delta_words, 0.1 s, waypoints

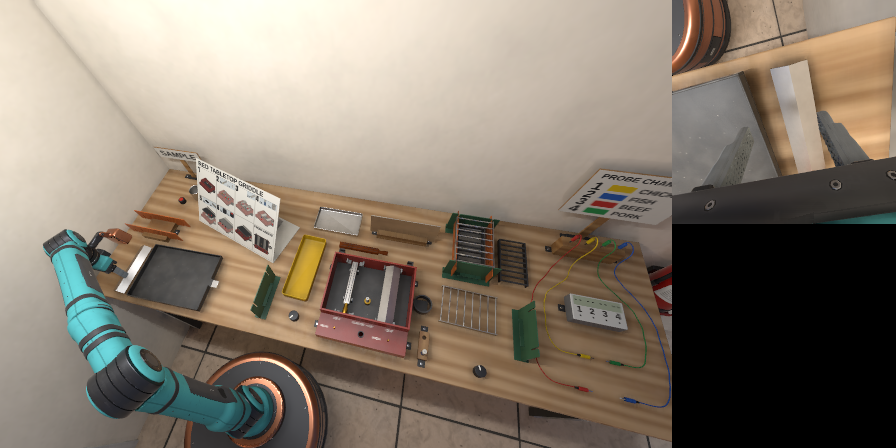R -912 1011 429, 1 100 0, -97 1 25, 70. Base. Camera 1957, -6 86 52, 100 7 0

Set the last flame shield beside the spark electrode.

R left 10 down 1 away 1 tipaway 0 B500500500
